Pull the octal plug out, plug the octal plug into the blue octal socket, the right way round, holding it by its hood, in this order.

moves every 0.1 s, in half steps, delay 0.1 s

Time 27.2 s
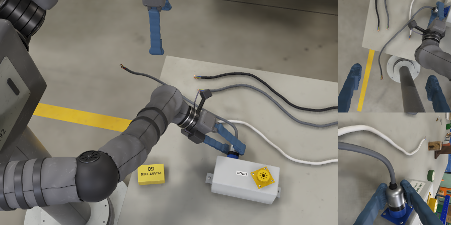C561 R537762360576558471557419487024e454682315 L486686409500600500487500401124e459648483

R500502503500500500538
R499502501
R496498502
R487492505
R472478509 L499500501
R457464517
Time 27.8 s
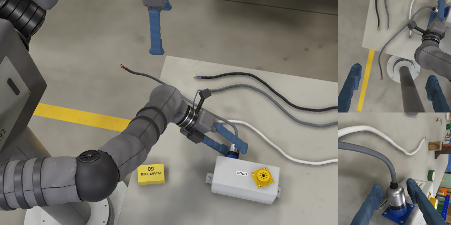C561 R535761361576558471557419487062e454681315 L486686409500600500487500401124e459648483

R441452521
R434448526
R437450523
R445458520
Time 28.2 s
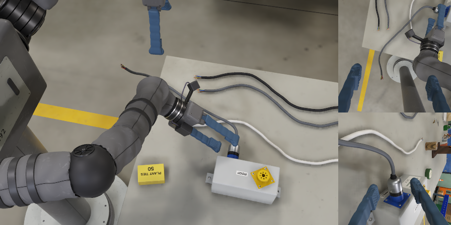C561 R526754364576558472557419487062e454673315 L486686409500600500487500401124e459648483

R461468515
R475480509
R487490505
hold
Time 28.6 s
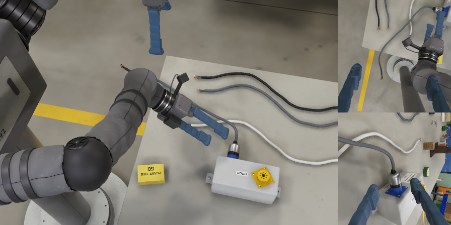C561 R521750366576558471557419487062e453668316 L486686409500600500487500401124e459648483

R497498500
hold
hold
hold
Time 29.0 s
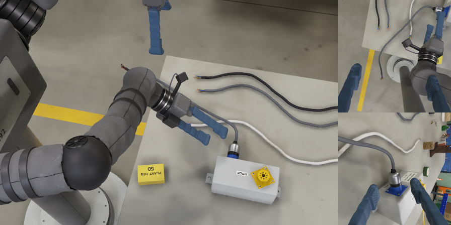C561 R521749366576558471557419487062e453668316 L486686409500600500487500401124e459648483

hold
hold
hold
hold
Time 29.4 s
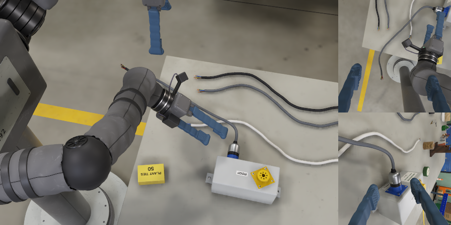C561 R521749366576558471557419487062e453668316 L486686409500600500487500401124e459648483

done
